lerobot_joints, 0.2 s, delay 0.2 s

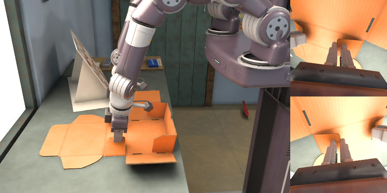R joints -21 61 14 82 54 16 -31, 494 36 42, 12 29 -95, -4 96 29, 14. L joints 5 49 33 78 53 22 -56, 489 155 41, 12 -30 -95, 3 95 -30, 13. Torso joints 785. Base. Camera 447 990 574, -5 -90 -42, -100 6 -1
{"right_j1.pos": -21.5, "right_j2.pos": 61.5, "right_j3.pos": 13.9, "right_j4.pos": 82.0, "right_j5.pos": 53.9, "right_j6.pos": 16.3, "right_j7.pos": -31.2, "right_grip.pos": 14, "left_j1.pos": 4.7, "left_j2.pos": 49.5, "left_j3.pos": 33.5, "left_j4.pos": 77.6, "left_j5.pos": 53.4, "left_j6.pos": 22.5, "left_j7.pos": -55.6, "left_grip.pos": 14, "t1.pos": 784.7, "forward.pos": 0.0, "left.pos": 0.0, "turn_left.pos": 0.0}

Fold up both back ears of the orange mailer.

{"right_j1.pos": -20.8, "right_j2.pos": 62.9, "right_j3.pos": 16.8, "right_j4.pos": 78.9, "right_j5.pos": 58.4, "right_j6.pos": 16.8, "right_j7.pos": -36.4, "right_grip.pos": 0, "left_j1.pos": 5.3, "left_j2.pos": 51.6, "left_j3.pos": 34.8, "left_j4.pos": 75.1, "left_j5.pos": 55.4, "left_j6.pos": 22.2, "left_j7.pos": -57.8, "left_grip.pos": 0, "t1.pos": 783.3, "forward.pos": -0.1, "left.pos": 0.1, "turn_left.pos": 0.0}
